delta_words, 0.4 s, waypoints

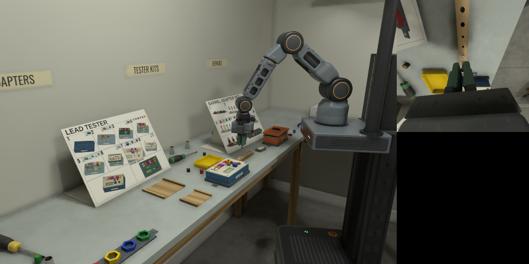R 210 446 1358, 0 100 0, 90 0 -44, 8. Base. Camera 540, 0 28 96, 100 1 0

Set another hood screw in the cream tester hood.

R left 20 up 8 near 25 ccw 28 close 7 B500500500
